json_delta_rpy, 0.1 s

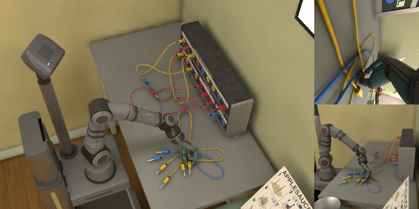R 438 -174 13, -25 -62 -75, 92 -38 1, 2, tips 13 29 105, 13 50 105, 5 37 59. Base. Camera 3 -1035 1580, 20 61 -77, 94 -34 -2

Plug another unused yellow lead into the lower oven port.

{"arm": {"position": {"x": 0.1, "y": -0.2, "z": 2.9}, "grip": 0.00, "middle": {"middle_x": 0.0, "middle_y": 0.0, "middle_z": -1.5}}}
